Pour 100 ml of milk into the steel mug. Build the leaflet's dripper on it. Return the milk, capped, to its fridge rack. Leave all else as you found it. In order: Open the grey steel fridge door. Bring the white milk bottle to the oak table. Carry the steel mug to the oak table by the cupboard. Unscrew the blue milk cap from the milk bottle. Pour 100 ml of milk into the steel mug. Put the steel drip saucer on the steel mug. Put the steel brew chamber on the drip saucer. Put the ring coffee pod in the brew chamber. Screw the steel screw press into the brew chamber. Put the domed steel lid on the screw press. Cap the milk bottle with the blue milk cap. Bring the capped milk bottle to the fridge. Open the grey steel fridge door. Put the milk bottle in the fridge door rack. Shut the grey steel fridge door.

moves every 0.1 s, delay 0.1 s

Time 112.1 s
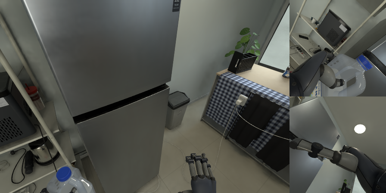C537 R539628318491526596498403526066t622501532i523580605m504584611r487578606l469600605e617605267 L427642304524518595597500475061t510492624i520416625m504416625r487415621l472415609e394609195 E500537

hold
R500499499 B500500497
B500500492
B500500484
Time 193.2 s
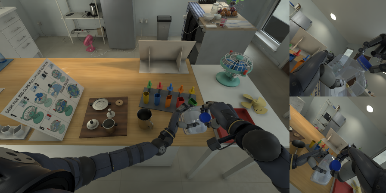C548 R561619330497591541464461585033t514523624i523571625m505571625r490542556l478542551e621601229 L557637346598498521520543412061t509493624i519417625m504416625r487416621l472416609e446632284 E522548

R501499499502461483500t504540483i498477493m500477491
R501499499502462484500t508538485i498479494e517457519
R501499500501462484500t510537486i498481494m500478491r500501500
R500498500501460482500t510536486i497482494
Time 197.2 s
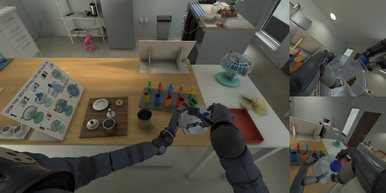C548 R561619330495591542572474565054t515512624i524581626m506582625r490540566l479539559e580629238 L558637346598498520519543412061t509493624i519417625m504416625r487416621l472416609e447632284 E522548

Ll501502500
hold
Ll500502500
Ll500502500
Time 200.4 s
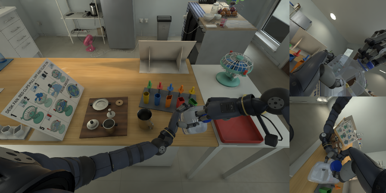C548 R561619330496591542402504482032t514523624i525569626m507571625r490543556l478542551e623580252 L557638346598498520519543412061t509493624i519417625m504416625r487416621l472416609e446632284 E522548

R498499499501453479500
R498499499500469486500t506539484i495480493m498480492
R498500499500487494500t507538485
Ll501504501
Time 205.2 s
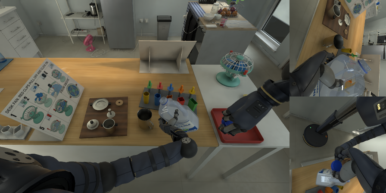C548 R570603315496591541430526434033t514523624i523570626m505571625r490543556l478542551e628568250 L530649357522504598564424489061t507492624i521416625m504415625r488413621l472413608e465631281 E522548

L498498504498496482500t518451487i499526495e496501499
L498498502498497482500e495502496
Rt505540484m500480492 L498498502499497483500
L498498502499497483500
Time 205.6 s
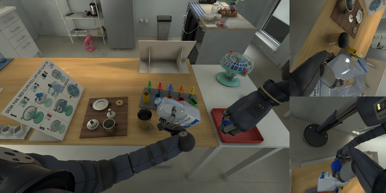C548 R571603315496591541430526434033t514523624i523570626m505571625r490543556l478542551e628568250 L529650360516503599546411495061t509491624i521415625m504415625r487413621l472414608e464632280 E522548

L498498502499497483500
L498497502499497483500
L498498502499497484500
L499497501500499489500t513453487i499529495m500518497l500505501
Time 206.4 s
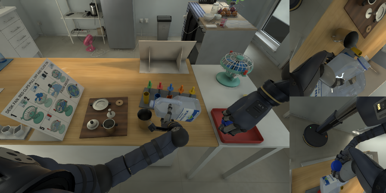C548 R571604315496591541430526434033t514523624i523570626m505571625r490543556l478542551e628568250 L528650361511502599520402499060t509490624i522415625m504414626r488413622l472414608e462633278 E522548

L500497499
Lm500522496r500506500l500506501
hold
R499499498
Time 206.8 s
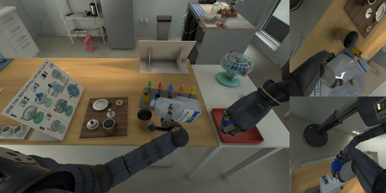C548 R570604315496591541430526434033t514523624i523570626m505571625r490543556l478542551e628568250 L528650361512502599521402499060t507490624i522415625m504414626r488412622l472413608e462633278 E522548

hold
hold
hold
hold
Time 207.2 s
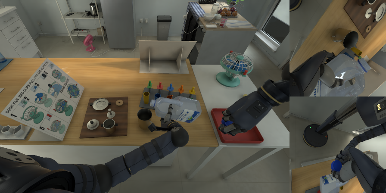C548 R571603315496591541430526434033t514523624i523570626m505571625r490543556l478542551e628568250 L528650361512502599521402499060t507490624i522415625m504414626r488412622l472412608e462633278 E522548

hold
hold
hold
hold
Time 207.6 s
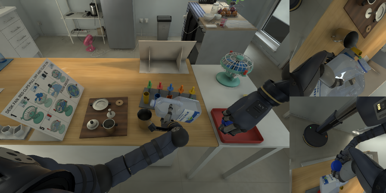C548 R571604315496591541430526434033t514523624i523570626m505571625r490543556l478542551e628568250 L528650361512502599521402499060t507490624i522415625m504414626r488412622l472412608e462633278 E522548

hold
hold
hold
hold
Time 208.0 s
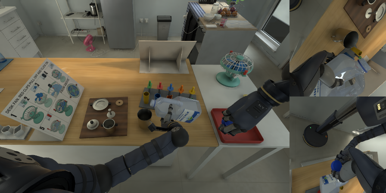C548 R571604315496591541430526434033t514523624i523570626m505571625r490543556l478542551e628568250 L528650361512502599521402499060t507490624i522415625m504414626r488412622l472412608e462633278 E522548

hold
hold
hold
hold
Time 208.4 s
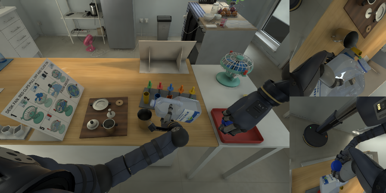C548 R571604315496591541430526434033t514523624i523570626m505571625r490543556l478542551e628568250 L528650361512502599521402499060t507490624i522415625m504414626r488412622l472412608e462633278 E522548

hold
hold
hold
hold
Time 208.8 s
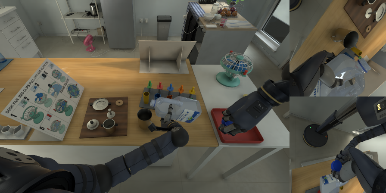C548 R571604315496591541430526434033t514523624i523570626m505571625r490543556l478542551e628568250 L528650361512502599521402499060t507490624i522415625m504414626r488412622l472412608e462633278 E522548

hold
hold
hold
hold
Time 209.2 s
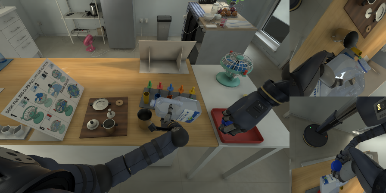C548 R571604315496591541430526434033t514523624i523570626m505571625r490543556l478542551e628568250 L528650361512502599521402499060t507490624i522415625m504414626r488412622l472412608e462633278 E522548

L500495499500500495500
L500493500500500493500
L499494500501499494500e496500502
L499496499
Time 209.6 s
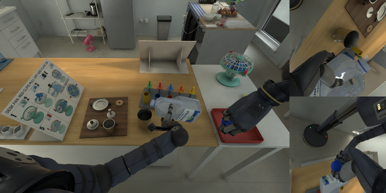C548 R571604315496591541430526434033t514523624i523570626m505571625r490543556l478542551e628568250 L528649362511502599517401500060t507490624i522415625m504414626r488412622l472412608e462633278 E522548

hold
hold
hold
hold
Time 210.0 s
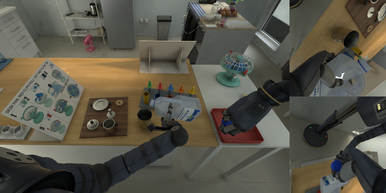C548 R571604315496591541430526434033t514523624i523570626m505571625r490543556l478542551e628568250 L528649362511501599517401499060t507490624i522415625m504414626r488412622l472412608e462633278 E522548

hold
hold
hold
hold
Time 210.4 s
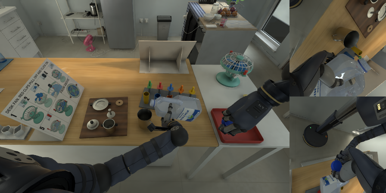C548 R571604315496591541430526434033t514523624i523570626m505571625r490543556l478542551e628568250 L528649362511501599517401499060t507490624i522415625m504414626r488412622l472412608e462633278 E522548

hold
hold
hold
hold
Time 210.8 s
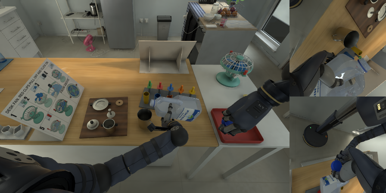C548 R571604315496591541430526434033t514523624i523570626m505571625r490543556l478542551e628568250 L528649362511501599517401499060t507490624i522415625m504414626r488412622l472412608e462633278 E522548

L499499499500501496500
L499500499500501495500
L498500499
hold
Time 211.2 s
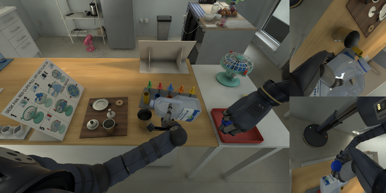C548 R571604315496591541430526434033t514523624i523570626m505571625r490543556l478542551e628568250 L528650362512501599515401499060t507490624i522415625m504414626r488412622l472412608e461633278 E522548

hold
Rt504540484
hold
hold
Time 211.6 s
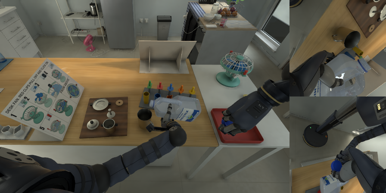C548 R571604315496591541430526434032t514523624i523570626m505571625r490543556l478542551e628568250 L528650362512501599514401499060t507490624i522415625m504414626r488412622l472412608e461633278 E522548

hold
hold
hold
hold
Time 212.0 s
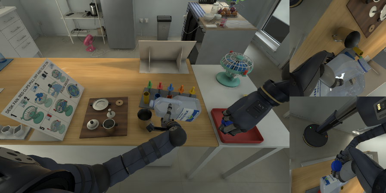C548 R571604315496591541430526434032t513523624i523570626m505571625r490543556l478542551e628568250 L528650362512501599514401499060t507490624i522415625m504414626r488412622l472412608e461633278 E522548

hold
hold
L500495499500499497500
L500494500500498496500
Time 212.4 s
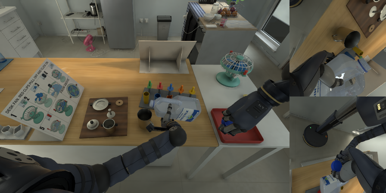C548 R571604315496591541430526434032t513523624i523570626m505571625r490543556l478542551e628568250 L528650362512501599514401499060t507490624i522415625m504414626r488412622l472412608e461633278 E522548

hold
hold
L500497499501500497500
hold
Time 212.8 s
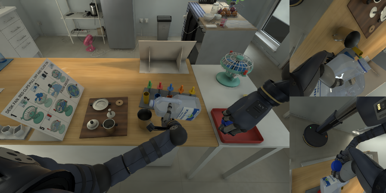C548 R571604315496591541430526434032t513523624i523570626m505571625r490543556l478542551e628568250 L528649362510501600513401500060t508490624i522415625m504414626r488412622l472412608e461633278 E522548

hold
hold
hold
Rt506539484 L500497498500500497500
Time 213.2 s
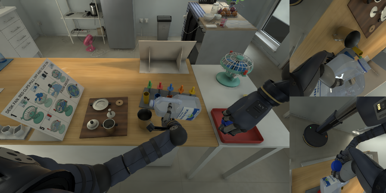C548 R571604315496591541430526434032t513523624i523570626m505571625r490543556l478542551e628568250 L528649362510501600513401499060t508490624i522415625m504414626r488412622l472412608e461633278 E522548

L500496498500500496500
hold
hold
hold
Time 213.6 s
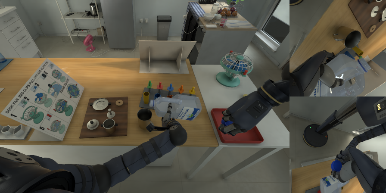C548 R571604315496591541430526434032t514523624i523570626m505571625r490543556l478542551e628568250 L528649362510501600511401500060t508490624i522415625m504414626r488412622l472412608e461633278 E522548

hold
hold
hold
hold
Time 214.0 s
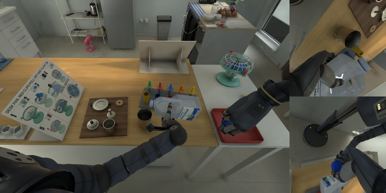C548 R571604315496591541430526434032t514523624i523570626m505571625r490543556l478542551e628568250 L528649362510501600511401500060t508490624i522415625m504414626r488412622l472412608e461633278 E522548

Rt506540484
hold
hold
hold
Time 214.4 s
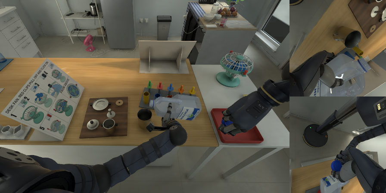C548 R571604315496591541430526434032t514523624i523570626m505571625r490543556l478542551e628568250 L528649362510501600511401500060t508490624i522415625m504414626r488412622l472412608e461633278 E522548

L500496499501501496500
L500495499501501495500
hold
hold
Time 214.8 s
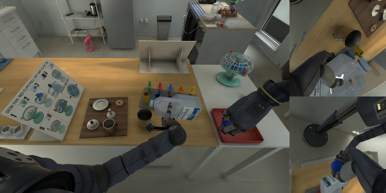C548 R571604315496591541430526434032t514523624i523570626m505571625r490543556l478542551e628568250 L528649362511500599509400499060t508490624i522415625m504414626r488412622l472412608e461633277 E522548

hold
hold
L500496499500500496500
L500495499500499495500
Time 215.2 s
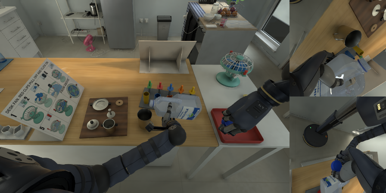C548 R571604315496591541430526434032t514523624i523570626m505571625r490543556l478542551e628568250 L528649362511500599509400499060t508490624i522415625m504414626r488412622l472412608e460633277 E522548

hold
hold
hold
hold
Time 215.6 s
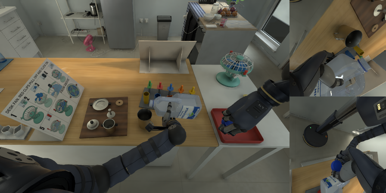C548 R571604315496591541430526434032t514523624i523570626m505571625r490543556l478542551e628568250 L528648362510500600507400500060t508490624i522415625m504414626r488412622l472413608e461633277 E522548

hold
hold
hold
hold
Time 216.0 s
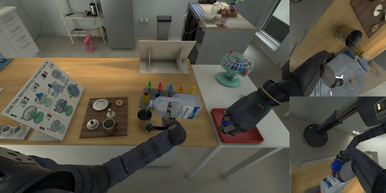C548 R571604315496591541430526434032t514523624i523570626m505571625r490543556l478542551e628568250 L528648362510500600507400500060t508490624i522415625m504414626r488412622l472413608e461633277 E522548

hold
hold
hold
hold
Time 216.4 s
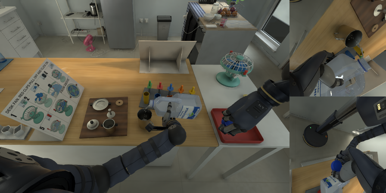C548 R571604315496591541430526434032t514523624i523570626m505571625r490543556l478542551e628568250 L528648362510500600507400500060t508490624i522415625m504414626r488412622l472413608e461633277 E522548

L500495499501501497500
L500494499501501496500
L500495498
hold
